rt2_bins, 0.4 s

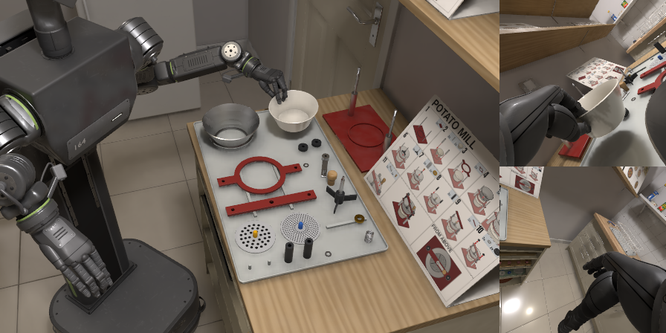R 400 -299 288, 0 0 -100, 100 0 0, 81, tips 13 -10 103, 18 89 104, 3 90 105, -11 90 102, -24 88 86. L 313 507 104, 60 -2 -80, -80 3 -60, 0, tips 10 -33 104, 20 -40 105, 5 -44 105, -8 -34 50, -18 -33 45. Base. Camera 899 -548 1012, -39 59 -70, 83 55 0

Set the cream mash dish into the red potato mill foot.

0 128 128 128 128 128 128 0 128 128 128 128 128 128 128 128 128 128 128 128 128 128 128 197 145 132 129 127 185 255 129 128 128 128 128 128 128 128 128 128 128 127 128 127 128 128 128 128
